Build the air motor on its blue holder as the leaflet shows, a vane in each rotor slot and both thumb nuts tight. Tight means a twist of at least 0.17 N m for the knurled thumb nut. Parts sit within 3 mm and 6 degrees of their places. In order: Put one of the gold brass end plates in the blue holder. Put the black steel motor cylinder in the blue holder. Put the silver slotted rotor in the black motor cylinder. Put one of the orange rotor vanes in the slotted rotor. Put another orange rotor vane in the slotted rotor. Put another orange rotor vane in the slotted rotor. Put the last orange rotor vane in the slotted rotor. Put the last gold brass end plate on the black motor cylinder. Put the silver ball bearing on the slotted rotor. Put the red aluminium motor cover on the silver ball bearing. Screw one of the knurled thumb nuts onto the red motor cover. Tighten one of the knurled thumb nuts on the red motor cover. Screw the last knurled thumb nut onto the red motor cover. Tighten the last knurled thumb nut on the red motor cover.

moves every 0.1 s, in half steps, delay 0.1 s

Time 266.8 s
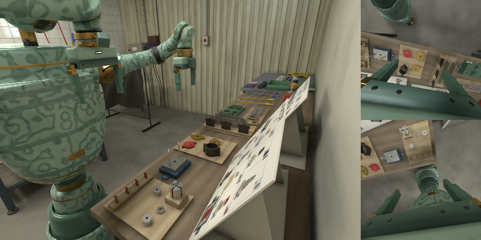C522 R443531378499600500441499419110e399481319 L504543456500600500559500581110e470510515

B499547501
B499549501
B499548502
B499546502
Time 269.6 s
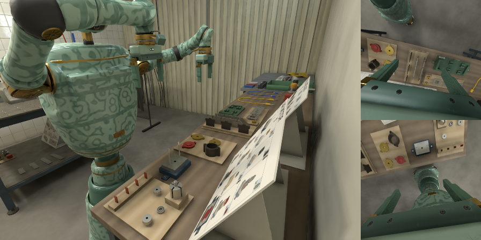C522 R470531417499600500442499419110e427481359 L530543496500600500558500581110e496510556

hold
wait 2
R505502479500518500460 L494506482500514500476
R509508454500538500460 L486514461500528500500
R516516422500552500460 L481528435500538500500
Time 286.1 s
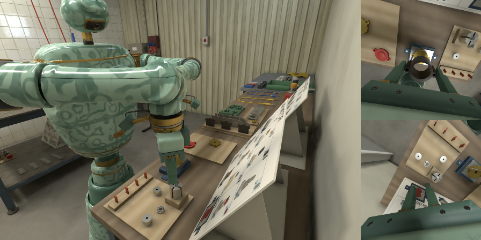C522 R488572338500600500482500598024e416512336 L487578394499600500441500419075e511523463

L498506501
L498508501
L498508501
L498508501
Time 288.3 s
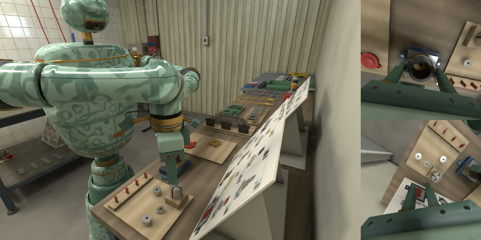C522 R488572338500600500482500598024e416512336 L487593394500600500441500419075e509534463

hold
hold
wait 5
L498498501500500500510
hold
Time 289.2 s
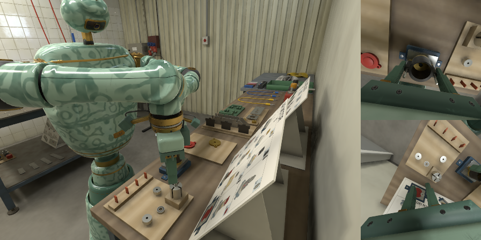C522 R488572338500600500482500598024e416512336 L487593394500600500441500419075e509534463

hold
L500500500
hold
hold
R498498504 L498496501
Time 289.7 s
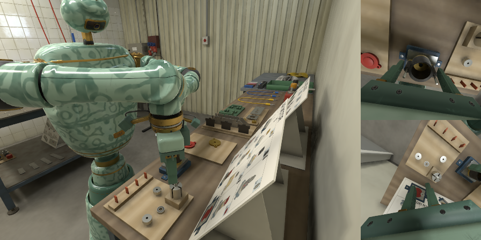C522 R488572338500600500482500598024e416512336 L487593394500600500441500419085e509534463

R501494519 L498482501
R504494536 L500464503
R505508555 L503436505
R504526564 L511420512500498500500
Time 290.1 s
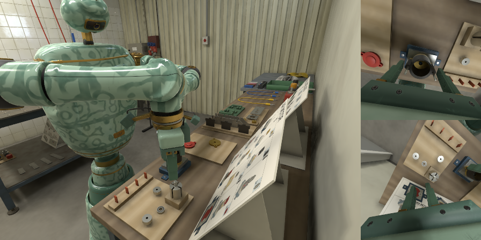C522 R488571343500600500482500598024e417512337 L487588395500600500441500419085e511529464

R504532546 L536438533500492500500
R502528523 L564468555500488500500
R501516509 L578492567501484502500
L579504569501480502500
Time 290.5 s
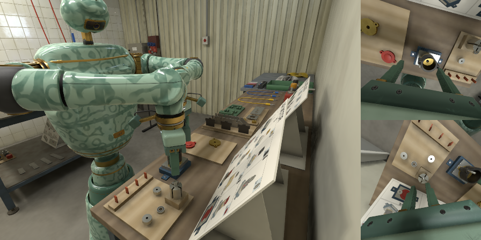C522 R489577351500600500482500598024e419515338 L495577401500600499446500416085e515523471

L577514570502478499500
L576520568502476499500
L575528567500474500500
R498500501499500498500 L574536565500474500500
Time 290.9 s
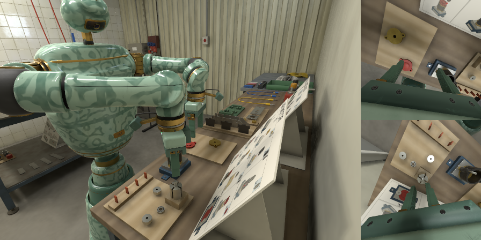C522 R489578351500600500482500598024e419515338 L512580416500600500460500408085e519524488

L571544562502476499500
L565552557502476499500
L550560545500478500500
L533560533500480500500
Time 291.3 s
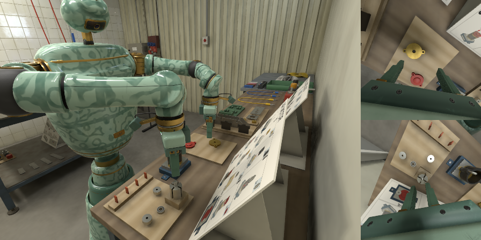C522 R489578351500600500482500598024e418515338 L527589428499600500478500402085e519530501

L517548517502484499500
L507534507502486499500
L501518502
L498506501499498498500
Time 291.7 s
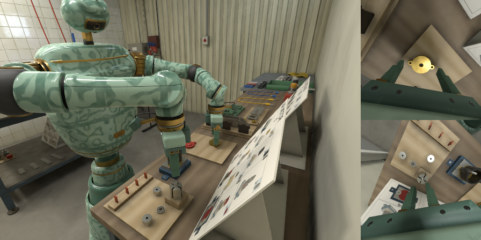C522 R489578351500600500482500598024e418515338 L532601433499600500492500400085e518535503

hold
hold
hold
hold
R498516504501502502500
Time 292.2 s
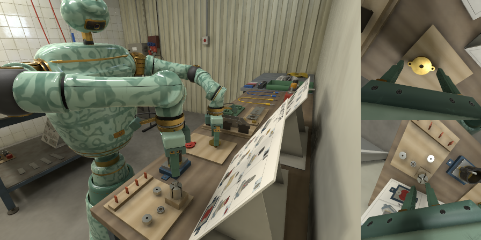C522 R489578351500600500482500598024e418515338 L532601433500600500492500400085e518535503

R497536507501504502500
R497550507
R499550506501502502500
R499538506
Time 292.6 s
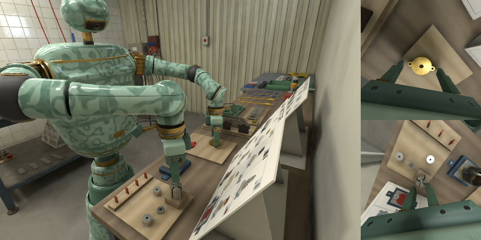C522 R489586352499600500484499599024e419521339 L532601433500600500492500400085e518535503

R500522503
R498510501
hold
hold
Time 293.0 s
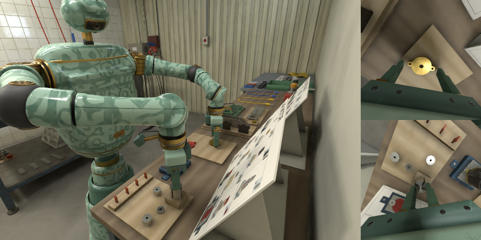C522 R489591353498600501485499599024e420523339 L532601433500600500492500400085e518535503

R500498500500500500476
hold
hold
hold
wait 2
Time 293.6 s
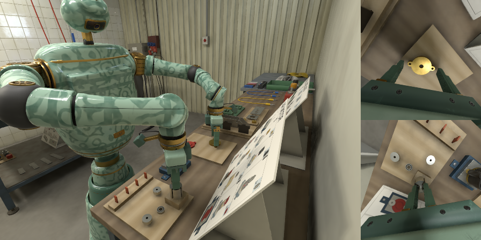C522 R489591353498600501485499599010e420523339 L532601433500600500492500400085e518535503

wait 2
R498486501
R498470501
R498452501
R499438506
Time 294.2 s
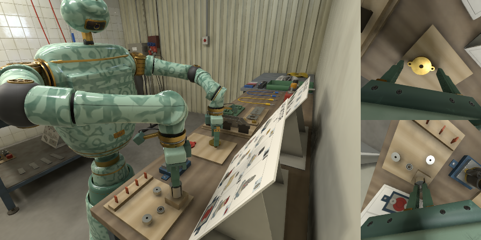C522 R489588353499600501485499599010e419521339 L532601433500600500492500400085e518535503

R498420518
R498408536
R498410556 L498498501
R496424574
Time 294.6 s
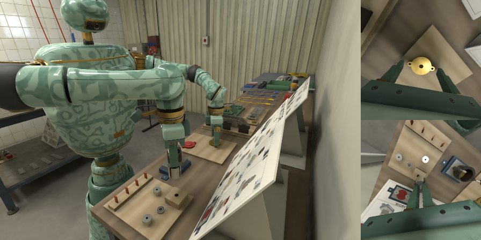C522 R489572356499600501485499599010e419512339 L532601433500600500492500400085e518535503

R495444590
R496464601
R497490603
R498514600
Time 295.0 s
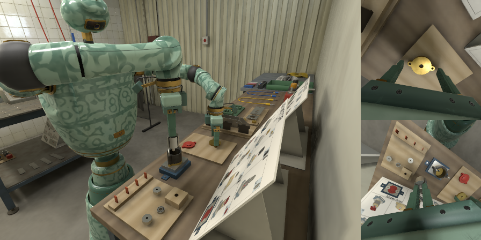C522 R488560375499600500485499599010e424504344 L532601433500600500492500400085e518535503

R497538578
R497550554
R497546530500500500500
R499534513e508530504
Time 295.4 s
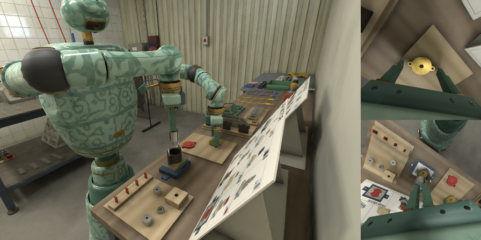C522 R488567392498600500485499599010e430509349 L532601433500600500492500400085e518535503

R498516504
R498504501
hold
hold
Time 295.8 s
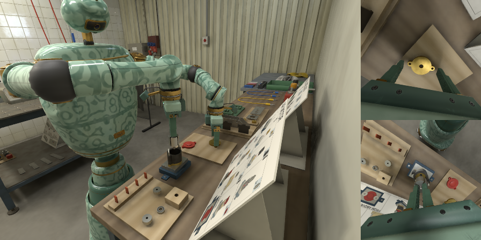C522 R488572393499600500485500599010e431513350 L532601433500600500492500400085e518535503

hold
R497510500
R497524500
R498528501
R498524501
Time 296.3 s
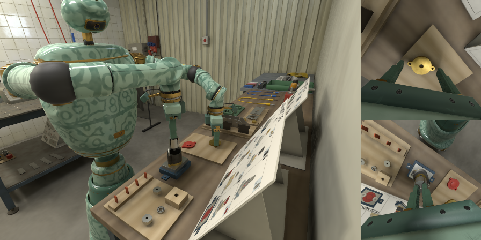C522 R488575393498600500485500599010e431515350 L532601433500600500492500400085e518535503

R498512501
hold
hold
R498498501
R500502500
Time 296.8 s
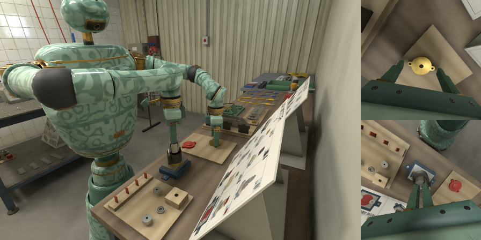C522 R488578394498600500485500599010e431517350 L532601433500600500492500400085e518535503

R500506500
R498508501
R498508501
R498508501
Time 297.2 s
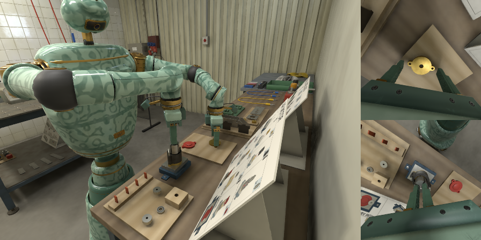C522 R488580394498600500485500599010e431518350 L532601433500600500492500400085e518535503

R498508501
R500508500
R500508500
R498508501
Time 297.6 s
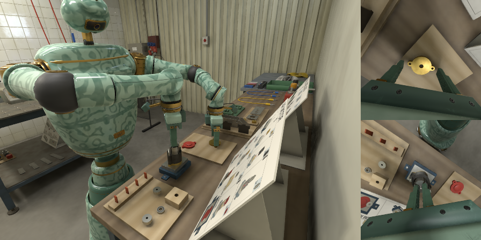C522 R488582394498600500485500599010e431519350 L532601433500600500492500400085e518535503

R497508500
R497508500
R500508500
R500508500
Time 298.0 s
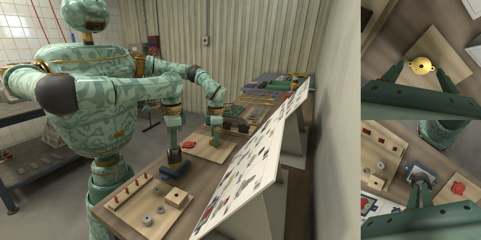C522 R487585393498600500485500599010e431521350 L532601433500600500492500400085e518535503

R498506501
R498508501
R498508501
R500508500
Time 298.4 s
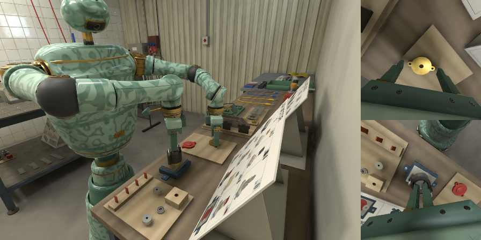C522 R488587394498600500485500599010e432522350 L532601433500600500492500400085e518535503

R500506500
hold
hold
R500500500500498500510
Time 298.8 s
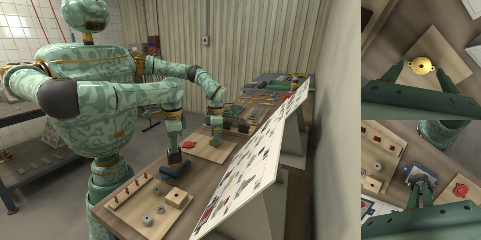C522 R488588394498600500485500599010e432523350 L532601433500600500492500400085e518535503

hold
hold
R498500501
hold
hold
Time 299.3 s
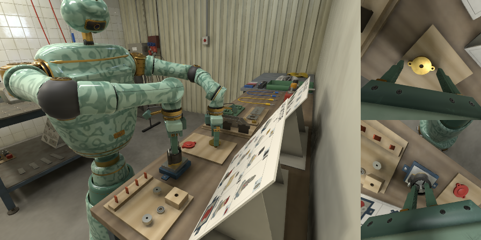C522 R488588394498600500484500599020e432523350 L532601433500600500492500400085e518535503

hold
R498482501
R494462499500502500500
R479450488500510500500
R459452473500518500500
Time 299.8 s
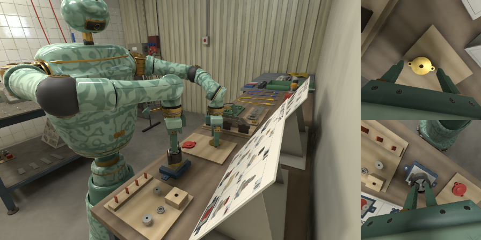C522 R487583393498600500485500599020e430519348 L532601433500600500492500400085e518535503

R438474458500530500500
R422502450500542500500
R420528447498550501500
R426544452498554501500
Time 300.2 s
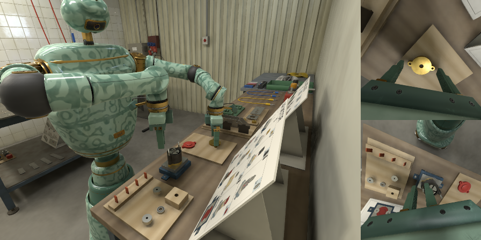C522 R475579386499600500506500600020e420518339 L532601433500600500492500400085e518535503

R442554463498554501500
R460558475500552500500
R478548486500544500500
R489534495498536501500
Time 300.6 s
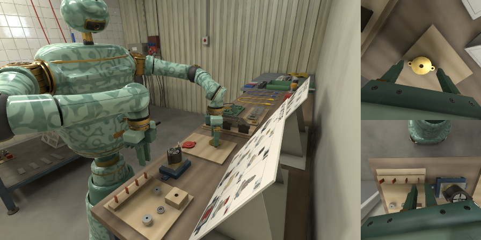C522 R463590377500600500544500590020e408527332 L532601433500600500492500400085e518535503

R497516500498520501500
R498504501500506500500
hold
hold
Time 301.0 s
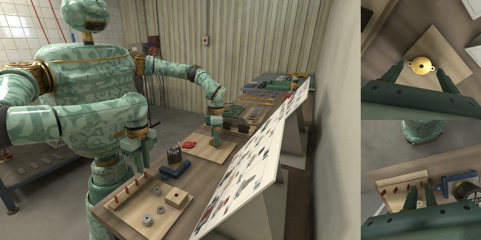C522 R461595377499600499559501581020e406530332 L532601433500600500492500400085e518535503

hold
R501512502
R500524503
R500522503
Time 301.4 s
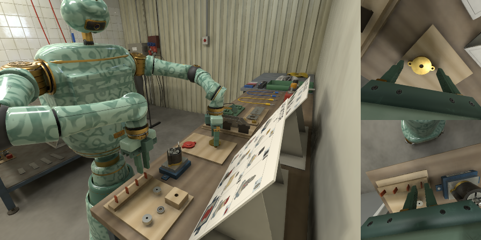C522 R461596377499600500559501581020e406531332 L532601433500600500492500400085e518535503

R498514501
hold
hold
R500498500500500500481
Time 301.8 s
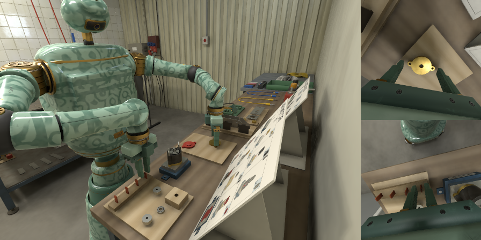C522 R461599377499600500558501581020e407533332 L532601433500600500492500400085e518535503

hold
hold
hold
hold
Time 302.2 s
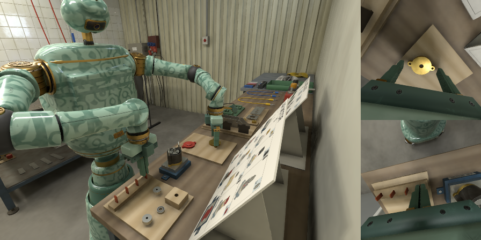C522 R461599377499600500558501581002e407533332 L532601433500600500492500400085e518535503

hold
R500486500
R500468500500504500500
R502446503500522500500
R509430509501546502500
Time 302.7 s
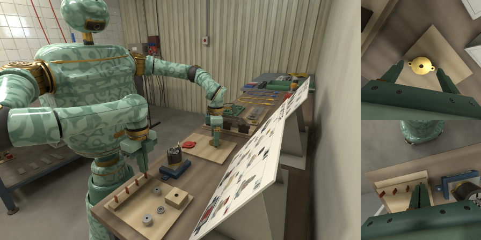C522 R462594377499600500561501579002e407531332 L532601433500600500492500400085e518535503

R524420520501572502500
R542418531498590501500
R558426542498602501500
R568440550500606500500
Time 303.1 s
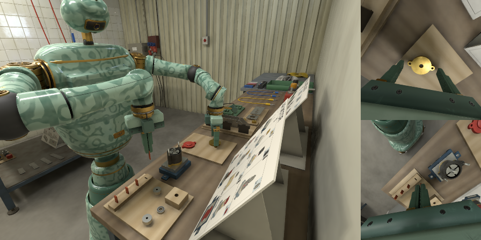C522 R469577382499600499594502533002e413526334 L532601433500600500492500400085e518535503

R577460556500604500500
R579480559500598500500e573516571
R568510550499580498500
R550536535499560498500
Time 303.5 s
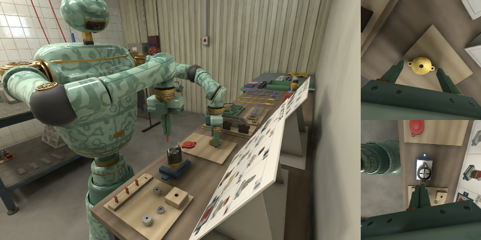C522 R485570394497600500592502460002e429525347 L532601433500600500492500400085e518535503

R526544519499534498500e517520524
R506538505499512498500
R499520498
R499508498
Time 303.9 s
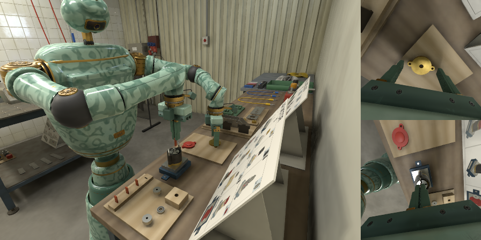C522 R490579397498600499581501441002e434530354 L532601433500600500492500400085e518535503

hold
hold
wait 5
R497502500
R498506501
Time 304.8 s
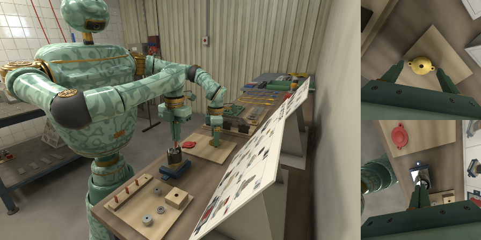C522 R490579397498600499581501442002e433531354 L532601433500600500492500400085e518535503

R500508503
R500510503500500497500
R500510503
R498510501
